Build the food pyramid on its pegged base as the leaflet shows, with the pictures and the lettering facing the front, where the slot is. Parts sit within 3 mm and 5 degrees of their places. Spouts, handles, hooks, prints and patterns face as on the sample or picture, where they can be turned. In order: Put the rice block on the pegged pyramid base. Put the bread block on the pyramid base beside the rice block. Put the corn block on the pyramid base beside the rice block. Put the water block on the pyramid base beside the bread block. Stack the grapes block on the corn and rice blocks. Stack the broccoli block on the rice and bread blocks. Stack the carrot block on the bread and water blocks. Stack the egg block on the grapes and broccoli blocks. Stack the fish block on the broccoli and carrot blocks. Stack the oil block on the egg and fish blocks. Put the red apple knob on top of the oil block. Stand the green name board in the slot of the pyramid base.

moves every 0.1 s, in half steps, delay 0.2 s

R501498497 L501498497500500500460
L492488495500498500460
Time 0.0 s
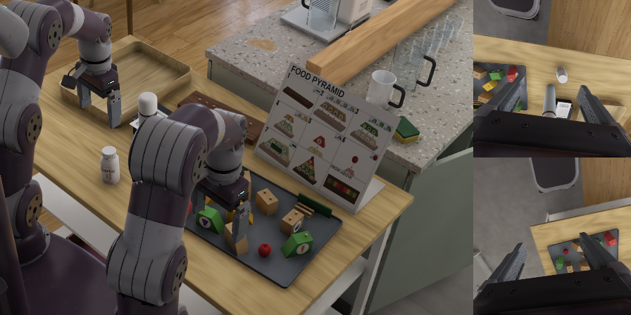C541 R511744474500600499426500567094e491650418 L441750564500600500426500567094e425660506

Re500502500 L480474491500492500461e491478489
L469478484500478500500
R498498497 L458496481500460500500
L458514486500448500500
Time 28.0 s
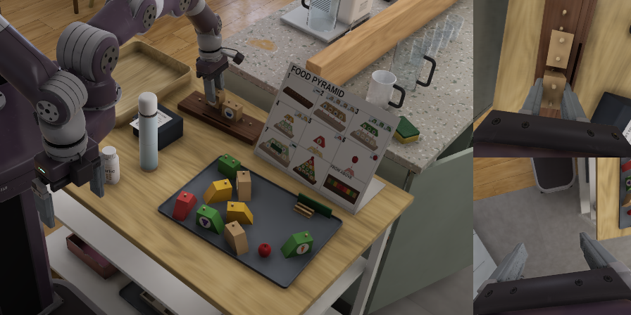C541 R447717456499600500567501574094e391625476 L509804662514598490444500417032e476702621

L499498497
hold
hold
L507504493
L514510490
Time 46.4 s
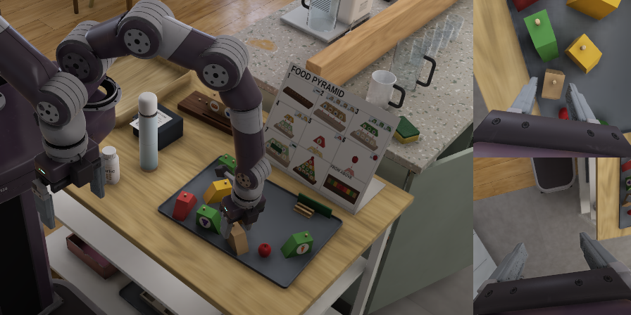C541 R448718456499600500567500574094e391625476 L525812533491598515586500550051e509691530

hold
hold
L500498500500500500475
hold
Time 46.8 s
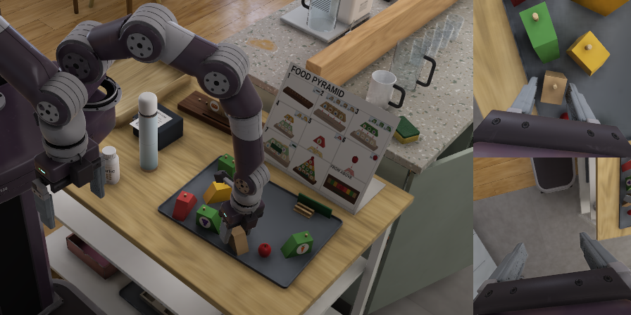C541 R447718456499600500567500574094e391625476 L525814533491599515586500550051e509692530

hold
hold
hold
L497498501501500498493
L497498501501500498504
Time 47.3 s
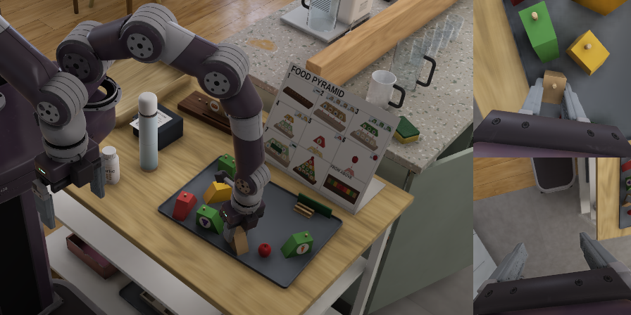C541 R448718456499600500567501574094e391625476 L525814533491598515586500550032e509692530

L497498501500500500500
hold
hold
L498498499
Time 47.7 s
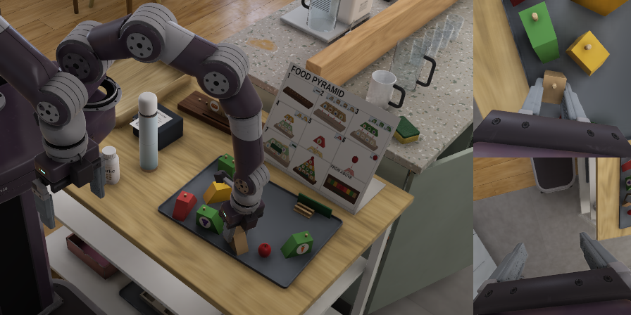C541 R447718456499600500567500574094e391625476 L525814533492598515586500550032e509692530

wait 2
L498472503
L495444511500496500500
L486420534500484500500
L478410555500470500500
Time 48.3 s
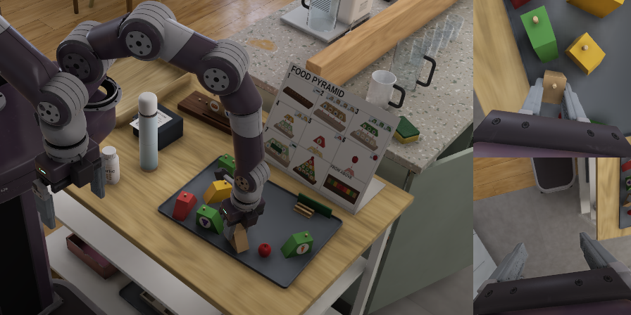C541 R448718456499600500567501574094e391625476 L525811534492599515586499551032e509690531

L471422569502454501500
L470440575501442503500
L470456575501438503500
L470464575502438501500
